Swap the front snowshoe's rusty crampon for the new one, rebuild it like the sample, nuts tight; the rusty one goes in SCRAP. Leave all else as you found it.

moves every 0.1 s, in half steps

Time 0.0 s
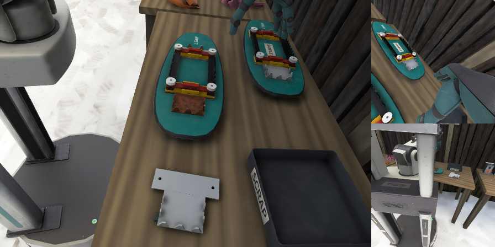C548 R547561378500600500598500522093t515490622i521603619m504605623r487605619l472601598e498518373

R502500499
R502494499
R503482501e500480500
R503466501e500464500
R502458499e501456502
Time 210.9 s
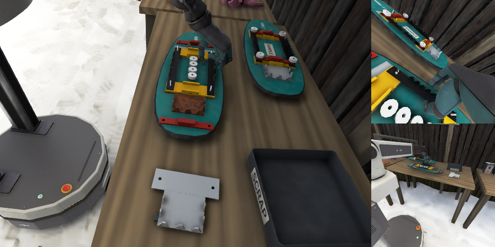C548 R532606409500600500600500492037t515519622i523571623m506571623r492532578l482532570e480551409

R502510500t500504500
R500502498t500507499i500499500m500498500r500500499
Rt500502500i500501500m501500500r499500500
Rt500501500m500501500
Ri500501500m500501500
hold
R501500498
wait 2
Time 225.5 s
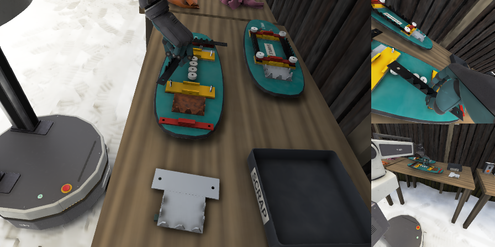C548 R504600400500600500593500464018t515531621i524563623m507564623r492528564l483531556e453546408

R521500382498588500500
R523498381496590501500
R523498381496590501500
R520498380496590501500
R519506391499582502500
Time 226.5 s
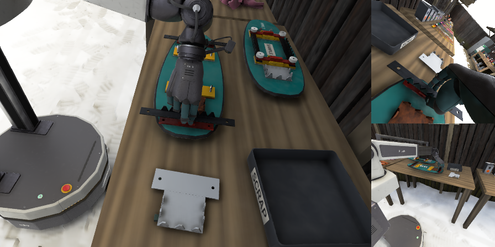C548 R512609350499600500490500401018t515531621i524563623m507564623r492528564l483531556e488554385

R500516500
R500506500
hold
hold
Rt501512496i499494498m499493497r500500499
Rt499500500i500499500m500500501r500499500
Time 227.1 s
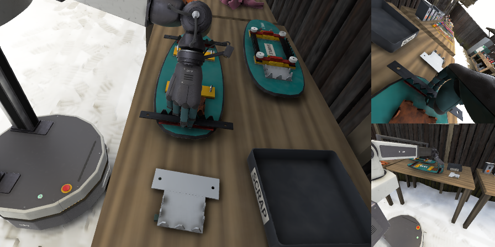C548 R512611350499600500490500400018t515530622i524564623m507564623r492528564l483531556e488556385

Rt500499500i500501500m500501500r499500500
Ri500501500r500501500
Rt501500499i500501500m500501499r500501500
Ri500501500r500500499
Rt500496500i500505500m500505500r500499500l500500501
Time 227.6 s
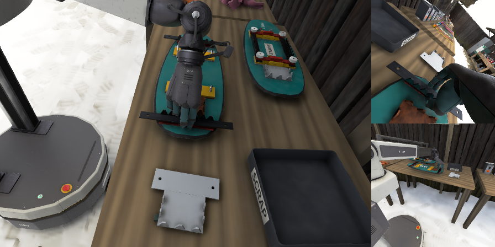C548 R512611350499600500490500400022t515528621i524565623m507566623r492529565l483531557e488556385

Rt500495500i500505500r500501504l500500502
Rt500496500r500501506l500500509
Rt500499500l500500506
Rl500501509
Rr499501503
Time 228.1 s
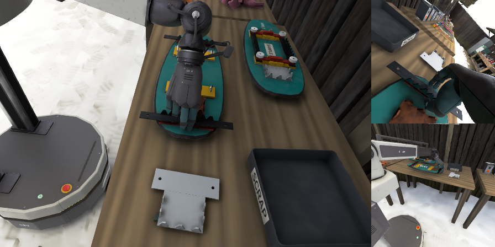C548 R512611350499600500490500400031t515524621i524570623m507570623r492529572l482531565e488556385

R502494500r499501503l500501506
R502486500r500501503l500501502
R500480500r500501503l500501502
R500478500l500501502
R502482500
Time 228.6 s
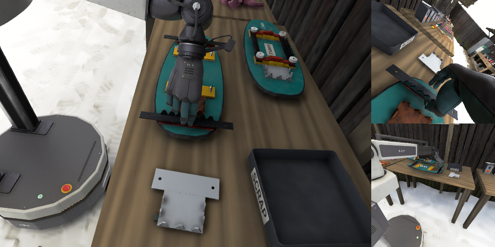C548 R512606350499600500490500400031t515525621i524570623m507570623r492531577l481532570e488553385

hold
hold
hold
hold
R500486500t500498500i500503500m499503500
R500474508t500494500i500506500m499506500
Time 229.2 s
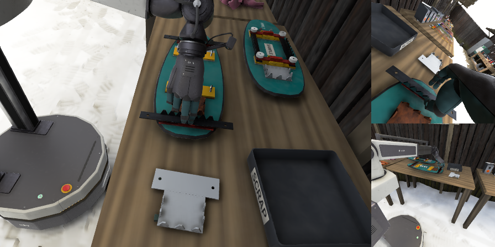C548 R512604350499600500490500400032t515524621i524571623m507571623r492531578l481532570e488551385

R504476542t500491500i500509500m500509500
R509484578t500490500i500509500m500509500
R510494602500498498500
R511500613
R510506609502498500500
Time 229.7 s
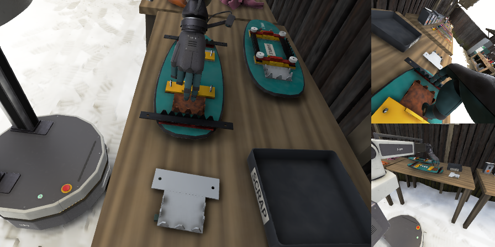C548 R514601372500600499491499400054t515513621i524582623m506582623r492531578l481532570e489548404

R510512592502498500500
R507522554502498500500
R504528517
R502520501
hold
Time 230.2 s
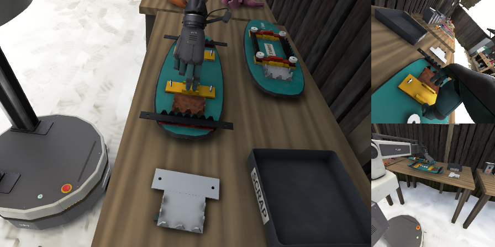C548 R515605385500600500492500400054t515513621i524582623m506582623r492531578l481532570e489552415

hold
hold
R499512496
R499524494
R499526496
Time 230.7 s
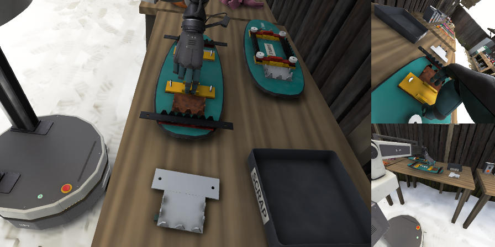C548 R515609384500600500492500400054t515513621i524582623m506582623r492531578l481532570e489554414

R501522498
R502514500
hold
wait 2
Rt500502500i500496500m500497500
Rt500503500i500494500m500495500
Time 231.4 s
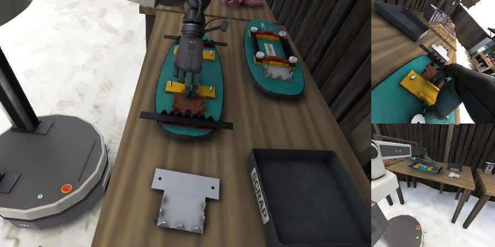C548 R515611384500600500492500400054t515513621i524582623m506582623r492531578l481532570e489557414

Ri500494500m500495500
Rt500503500i500495500m500495500
Ri500495500m500495500
Rt500503500i500496500m500495500
Rt500503500i500501500m500495500
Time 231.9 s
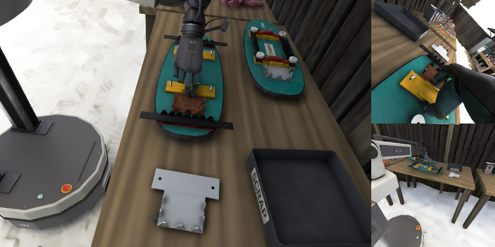C548 R515611384500600500492500400043t515517622i524574623m506575623r492531578l481532570e489557414

Rt500499500i500499500m500499500
Rt501504500i499497500m500498499r500500499l501500500
Rt501509499i499494500m500495499r500499496l502499496
hold
Rt500509498i500493499m500493498r500499496l502499496
R500496500m500493498r500499496l502500496
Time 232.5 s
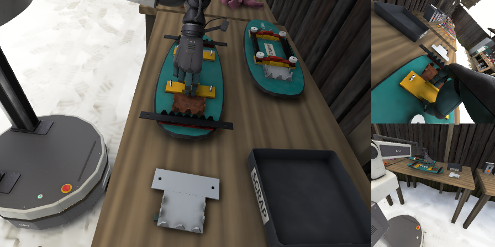C548 R515611384500600500492500400040t515518622i524573623m506573623r492530574l483531565e489557414

R500490500r500499496l501500496
R502482500i499494499r500499496l501499496
R502472500r500499496l500499496
R500470500r500499496
R500472500r500499496l500500498
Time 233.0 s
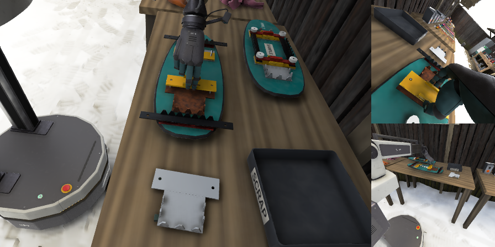C548 R515605384500600500492500400040t515518622i524573623m506573623r492529568l483530559e489552414

R500480500r500500496l501501498
hold
hold
R501500498t501510499m500495499r500500497
hold
R500492502
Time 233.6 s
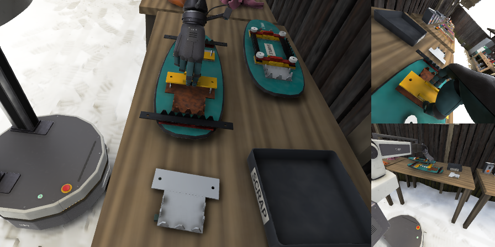C548 R515603384500600500492500400040t515517622i524572623m506572623r492529565l484531557e489550414

R501482506
R503480530
R506488568
R509496599
R511500613
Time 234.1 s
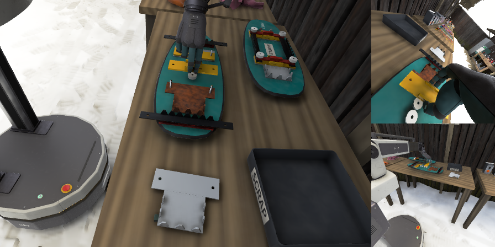C548 R516600398500600500492500400040t515517622i524572623m507573623r492529565l484531557e490547426

R510500619500500502500
R510500619
R512500618
R512500618
R510500619
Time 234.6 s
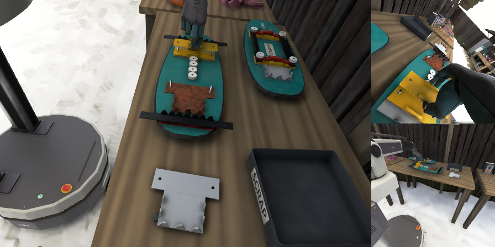C548 R519600432499600499492499400040t515517622i524572623m507573623r492529565l484531557e493547454

R510500619
R512500617
R511500615
R509510599
R508530568
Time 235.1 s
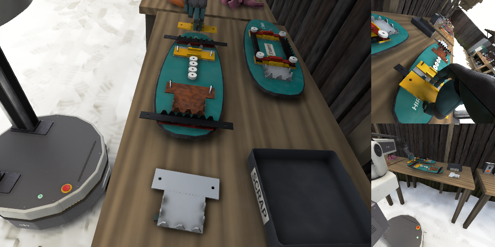C548 R521600463499600499492499400040t515517622i524572623m507573623r492529565l484531557e497547482

R505546536500502502500
R503548512
R502538500502500500500
R501526496
R501514496
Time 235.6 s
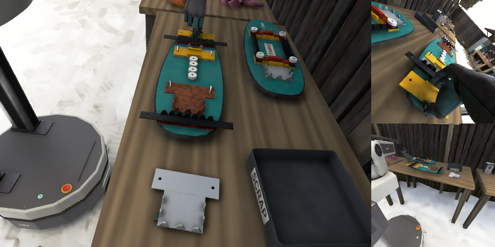C548 R521611468499600499492499400040t515517622i524572623m507573623r492529565l484531557e498557487

hold
hold
hold
Rt501505499i500498500m500497499r500500499
Rt500501500i500501500m500500499r500500501l500500501
Rt500499500m500501500r499500500l499500500
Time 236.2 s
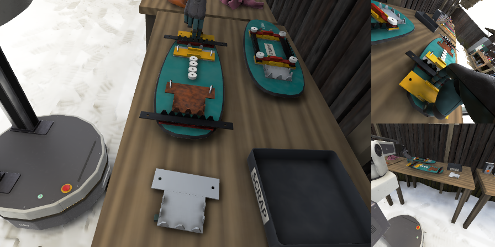C548 R521612468499600500492499400042t515517622i524574623m507573623r492529566l483531557e498557486

Rm500501500r500500499l500500499
Rt500499500i500501500m500501500r500500499l501500500
Rt500499500m500501500l501500500
Rt500495500i500505500m500505500r500500501l500500501
Ri500507500m500508500r500500503l500500506
